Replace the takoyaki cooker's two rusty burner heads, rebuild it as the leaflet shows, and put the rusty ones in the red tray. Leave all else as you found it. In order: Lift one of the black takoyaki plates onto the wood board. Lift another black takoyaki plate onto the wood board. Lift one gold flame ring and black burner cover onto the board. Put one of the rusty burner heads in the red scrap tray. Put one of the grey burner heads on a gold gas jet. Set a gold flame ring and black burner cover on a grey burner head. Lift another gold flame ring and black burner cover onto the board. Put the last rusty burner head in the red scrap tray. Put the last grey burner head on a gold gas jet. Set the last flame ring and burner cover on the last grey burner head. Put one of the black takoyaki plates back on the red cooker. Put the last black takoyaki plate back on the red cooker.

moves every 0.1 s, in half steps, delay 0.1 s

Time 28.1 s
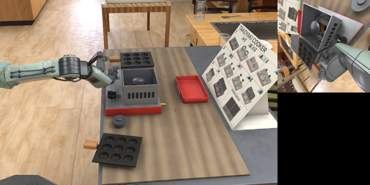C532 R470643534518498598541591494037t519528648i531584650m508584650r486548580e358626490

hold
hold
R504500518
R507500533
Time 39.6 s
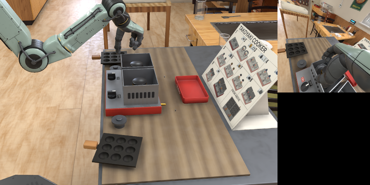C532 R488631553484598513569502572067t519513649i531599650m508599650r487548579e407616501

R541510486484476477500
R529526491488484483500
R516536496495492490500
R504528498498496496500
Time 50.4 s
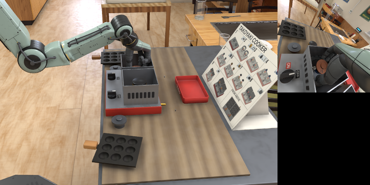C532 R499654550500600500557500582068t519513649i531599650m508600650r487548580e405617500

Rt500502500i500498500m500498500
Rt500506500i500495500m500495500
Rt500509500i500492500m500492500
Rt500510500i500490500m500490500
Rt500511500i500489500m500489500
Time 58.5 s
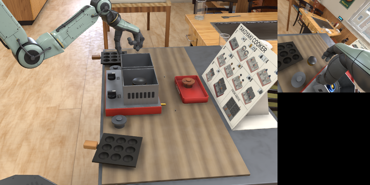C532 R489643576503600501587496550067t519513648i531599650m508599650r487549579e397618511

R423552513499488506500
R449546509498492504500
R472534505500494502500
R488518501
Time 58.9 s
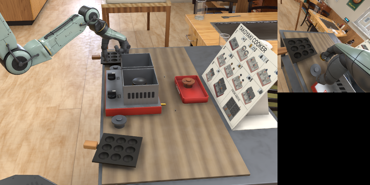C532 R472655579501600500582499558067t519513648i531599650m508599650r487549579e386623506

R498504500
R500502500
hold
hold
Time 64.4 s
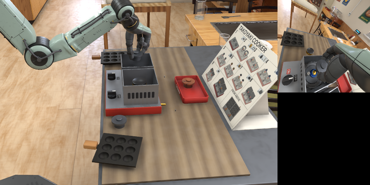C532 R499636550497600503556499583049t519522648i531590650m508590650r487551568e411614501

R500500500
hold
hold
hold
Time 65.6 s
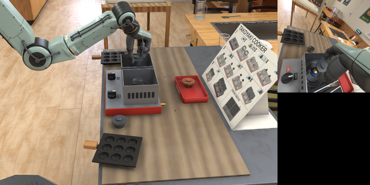C532 R499642549497600502555499583049t519522648i531590650m508590650r487551568e410615500

R498546500
R500530500
R500514500
hold
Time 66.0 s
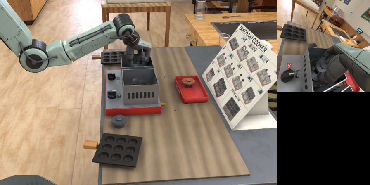C532 R499652549497600502555499584049t519522648i531590650m508590650r487551568e407616500

hold
R500506498t503525495i498487498m500489497r500501500
R500510498t501508499i499496499m500496499
Rt500499500i500501500m500501500r500499500
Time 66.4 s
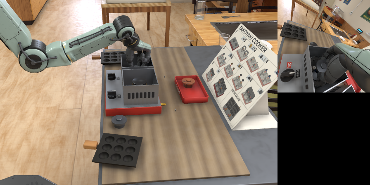C532 R499654549498600502555499583049t520522649i531590650m508590650r487551568e406617500

Rr500499500
Rt499500500m500501500
Rt499500500i500501500m500501500
Rt500498500i500503500m500503500
R500498500t500494500i500507500m500507500r500499503
R500486500t500492500i499507500m500507500r500499506
R500468500t500495500i499504500r500498509
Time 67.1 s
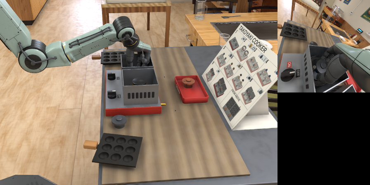C532 R499654549498600502555499583059t519517649i532595650m508595650r487550568e406617500

R500450500r500499507
R500438500r500500505
R500442500r500500503
R500456500t500501500
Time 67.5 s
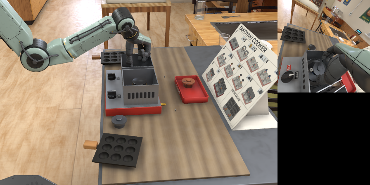C532 R499646549498600502555499583068t519512649i531599650m508599650r487548577e409616500

R500478500
hold
hold
R501494530
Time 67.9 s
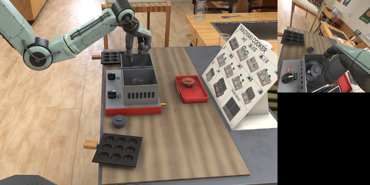C532 R499638549498600502555499583068t519513649i531599650m508600650r487548580e410615501

R502490560498502500500
R504492584498502498500
R503496596
R501504598500500498500
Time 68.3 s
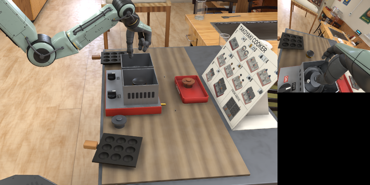C532 R499637558498600502556500583068t519513649i531599650m508600650r487548580e413613506

R501518596500500498500
R502538588500502498500
R501556578500502496500
R500568562
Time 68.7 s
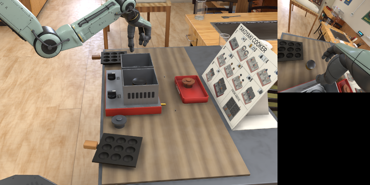C532 R500641582498600500556501583068t519513649i531599650m508600650r487548580e415609516

R500572544
R500562522
R501548506500500498500
R500528500
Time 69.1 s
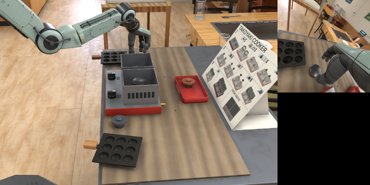C532 R500656592499600500556501583068t519513649i531599650m508600650r487548580e414608520

R500510500
hold
hold
hold
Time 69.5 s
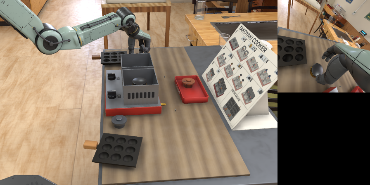C532 R500659592500600500556501583068t519513649i531599650m508600650r487548580e414608520

R498518498
R498534498
R498542498
R498540500
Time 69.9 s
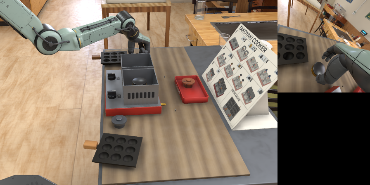C532 R499663592500600500556501583068t519513649i531599650m508600650r487548580e414608519

R498538500
R500530500
R500516500
hold
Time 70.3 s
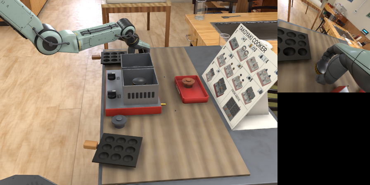C532 R499672592499600499556501583068t519513649i531599650m508600650r487548580e414608519

hold
Rt500502500i500499500m500498500
Rt500505500i500495500m500495500
Rt500508500i500492500m500492500
Rt500510500i500490500m500490500
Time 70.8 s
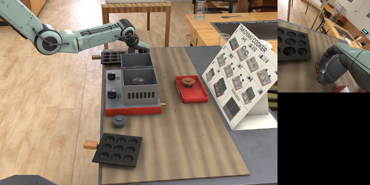C532 R499672592500600500557500583064t519515649i531598650m508597650r487548580e413609519

Rt500511500i500490500m500489500
R500500500t500499500i500499500m500499500
Rt501510498i499495499m500496498r500500499
Rt502523495i499489497m500491496r500500496
Rt503532492i499485496m500486495
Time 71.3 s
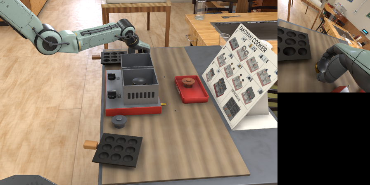C532 R499672592500600500556500583051t519520649i531590650m508590650r487548579e413608519

Rr500500496
Rt502532492i498483497m500484496r500500497
Rr500500497
Rr500501497
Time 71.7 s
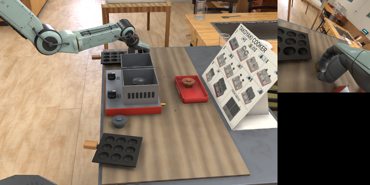C532 R499672592500600500557501582049t520522648i531590650m508590649r487548574e413609519

R500498500
R500486500r500501497
R500472500
R500458500t503532492r500501497
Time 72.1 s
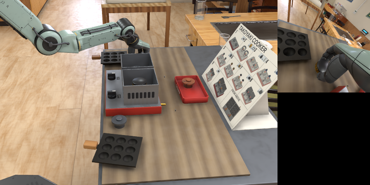C532 R499670592500600500556500583049t519522648i531589650m508589650r487550570e413609519

R500450498
R500450500
R500460500500500500500r500501499
R500478500
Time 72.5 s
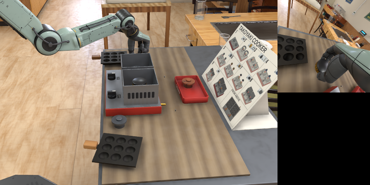C532 R499660592500600500557500582049t519522649i531589650m508589650r487551568e413609519

hold
R500498500
hold
R500494500
R500472496
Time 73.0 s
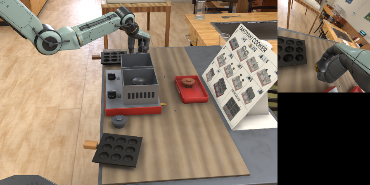C532 R499659592500600500557500582049t519522649i531589650m508589650r487551567e413609519

R499446486
R499430466
R499426446
R499432430
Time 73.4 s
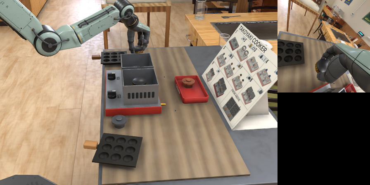C532 R499646587500600500557500582049t519522649i531589650m508589650r487551567e413609518

R498442420500498502500
R497460410
R499476404
R499488402
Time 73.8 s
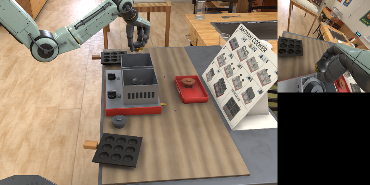C532 R499636571501600501556499583049t519522649i532589650m508589650r487551567e413611511

R497498406498498500500
R499510430
R500518458
R500514482
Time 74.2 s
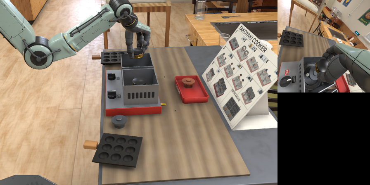C532 R499636551501600500555499583049t519522649i532589650m508589650r487551567e410614502

R499506494500500502500
hold
hold
hold
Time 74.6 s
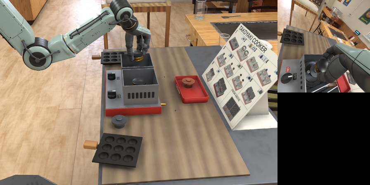C532 R498638549500600501555500583049t519522649i532589650m508589650r487551567e410615501

R498518500
R498538500t504532492i497483496
R498544500
R500540500
